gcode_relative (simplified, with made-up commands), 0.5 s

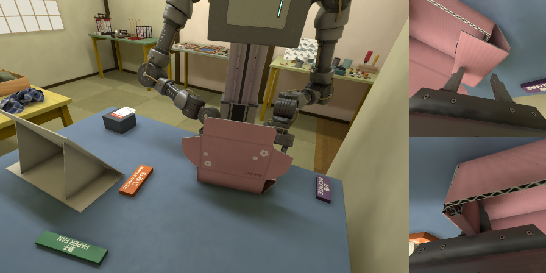R 384 -130 18, 41 -3 -91, 7 100 0, 10. L 383 132 90, 47 -9 -88, -13 98 -17, 60. Base. Camera 1018 -50 586, -83 -10 -55, -16 99 6

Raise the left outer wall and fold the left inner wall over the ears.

T1 G91 G1 X0.0 Y0.0 Z0.0 A0.0 B0.0 C0.0 S9.3
T2 G91 G1 X4.8 Y-37.8 Z-4.5 A0.3 B-0.1 C0.0 S55.1
